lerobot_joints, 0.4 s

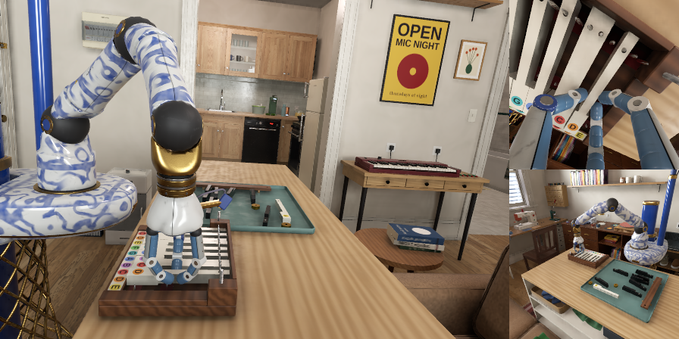R joints 33 47 -32 83 30 63 19, 388 -411 906, 1 9 -100, -2 -100 -9, 15, tips 0 -19 147, 11 9 145, -8 9 146. Torso joints 529. Base. Camera 431 -933 1209, 14 97 -22, 99 -13 8
{"j1.pos": 32.7, "j2.pos": 47.4, "j3.pos": -32.2, "j4.pos": 82.5, "j5.pos": 30.1, "j6.pos": 62.5, "j7.pos": 18.7, "grip.pos": 10, "thumb_x.pos": 0.0, "thumb_y.pos": -19.2, "thumb_z.pos": 146.9, "index_x.pos": 11.2, "index_y.pos": 8.9, "index_z.pos": 145.0, "middle_x.pos": -8.4, "middle_y.pos": 9.0, "middle_z.pos": 145.8, "t1.pos": 528.7, "forward.pos": 0.0, "left.pos": 0.0, "turn_left.pos": 0.0}

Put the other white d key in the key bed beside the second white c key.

{"j1.pos": 32.7, "j2.pos": 47.4, "j3.pos": -32.2, "j4.pos": 82.6, "j5.pos": 30.0, "j6.pos": 62.5, "j7.pos": 18.7, "grip.pos": 15, "thumb_x.pos": 0.0, "thumb_y.pos": -25.7, "thumb_z.pos": 148.0, "index_x.pos": 13.0, "index_y.pos": 9.3, "index_z.pos": 145.0, "middle_x.pos": -9.8, "middle_y.pos": 9.1, "middle_z.pos": 145.8, "t1.pos": 528.7, "forward.pos": -0.1, "left.pos": -0.2, "turn_left.pos": 0.0}
